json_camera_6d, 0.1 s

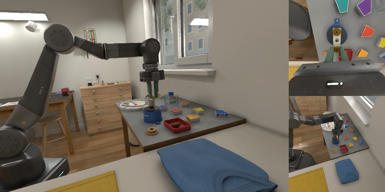R 44 -3 679, 8 98 21, 90 -16 40, 21. Camera 280, -8 -97 -21
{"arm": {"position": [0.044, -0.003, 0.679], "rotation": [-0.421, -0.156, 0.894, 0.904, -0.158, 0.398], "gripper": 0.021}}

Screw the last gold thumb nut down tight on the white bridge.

{"arm": {"position": [0.044, -0.003, 0.679], "rotation": [0.044, -0.211, 0.977, 0.996, -0.067, -0.060], "gripper": 0.000}}
